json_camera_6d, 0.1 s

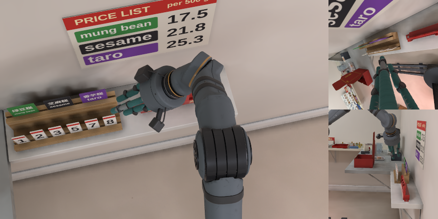R -111 -7 1178, -65 23 72, 63 -37 68, 30. Base. Camera 1300, 1 -34 -94
{"arm": {"position": [-0.111, -0.007, 1.178], "rotation": [-0.430, -0.898, -0.094, 0.628, -0.372, 0.683], "gripper": 0.030}, "base": [0.000, 0.000, 0.000]}

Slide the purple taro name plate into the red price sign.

{"arm": {"position": [-0.132, -0.023, 1.190], "rotation": [-0.539, -0.822, -0.184, 0.528, -0.500, 0.687], "gripper": 0.030}, "base": [0.000, 0.000, 0.000]}
